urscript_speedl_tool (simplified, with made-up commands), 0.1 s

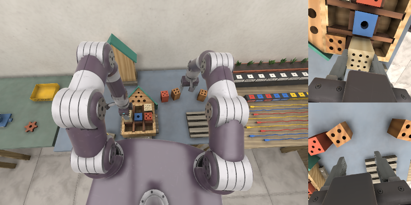R 215 773 527, 0 100 0, 100 0 6, 65. L -165 788 362, 0 100 -1, 5 -1 -100, 49. Base. Camera 1751, 0 87 49, 100 0 0

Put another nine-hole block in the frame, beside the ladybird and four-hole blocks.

right: speedl(in_tool([0.000, 0.000, 0.000, 0.00, 0.00, 0.00]), a=5)
right: rq_move(80)
left: speedl(in_tool([0.000, -0.003, 0.004, 0.00, 0.00, 0.00]), a=5)
left: rq_move(154)
set_base([0.000, 0.000, 0.00])
